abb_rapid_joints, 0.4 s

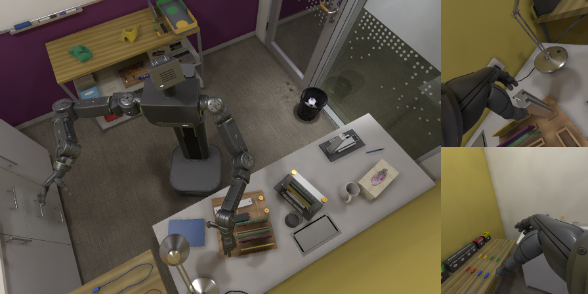R joints 91 85 -72 119 38 -60 118, 562 -403 1296, 80 28 -53, 47 -84 26, 81, tips 13 -10 103, 18 89 104, 3 90 105, -11 90 102, -24 88 86. L joints 56 32 -46 67 33 -68 35, 688 280 976, 0 0 -100, -98 -21 0, 50, tips 13 -8 105, 20 -71 106, 5 -71 105, -8 -34 55, -18 -32 50. Torso joints 801. Base. Camera 791 283 2291, -43 -3 -90, -4 100 -2
T_ROB_R: MoveAbsJ [90.8,85.1,-72.4,119.2,37.7,-60.3,117.9], vmax, fine, tool0;
T_ROB_R: g_MoveTo 80.6;
T_ROB_R: Set_thumb [12.5,-10.4,103.3];
T_ROB_R: Set_index [17.7,89.0,104.3];
T_ROB_R: Set_middle [3.3,89.6,105.3];
T_ROB_R: Set_ring [-10.5,89.9,102.2];
T_ROB_R: Set_little [-23.6,87.9,85.7];
T_ROB_L: MoveAbsJ [56.2,31.7,-45.8,66.6,33.2,-67.7,35.4], vmax, fine, tool0;
T_ROB_L: g_MoveTo 50.0;
T_ROB_L: Set_thumb [12.5,-8.0,104.7];
T_ROB_L: Set_index [20.4,-70.6,105.7];
T_ROB_L: Set_middle [5.2,-70.6,105.0];
T_ROB_L: Set_ring [-8.5,-33.9,55.4];
T_ROB_L: Set_little [-18.2,-32.5,50.1];
Set_torso [800.8];
Set_base [0.0,0.0,0.0];

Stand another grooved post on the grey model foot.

T_ROB_L: MoveAbsJ [53.3,30.4,-46.1,63.1,31.4,-62.4,36.0], vmax, fine, tool0;
T_ROB_L: g_MoveTo 50.2;
T_ROB_L: Set_thumb [12.6,-7.9,104.7];
T_ROB_L: Set_index [20.1,-70.7,105.9];
T_ROB_L: Set_middle [4.8,-71.0,105.7];
T_ROB_L: Set_ring [-8.6,-34.0,54.8];
T_ROB_L: Set_little [-18.0,-32.5,50.2];
